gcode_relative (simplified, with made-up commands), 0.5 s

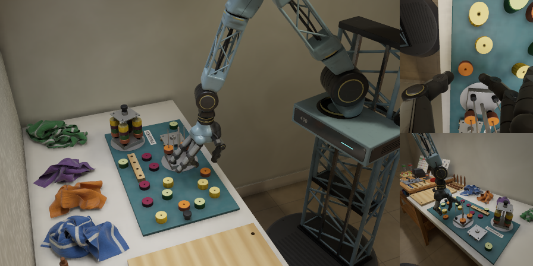R 500 -233 84, 1 0 -100, 99 -16 1, 53, tips 0 -39 176, 30 122 159, 0 37 178, -30 124 157. Camera 1274 897 1104, -46 -70 -55, -83 55 0

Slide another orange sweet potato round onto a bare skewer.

G91 G1 X0.1 Y-0.4 Z-9.5 A0.0 B0.0 C0.0 S52.8
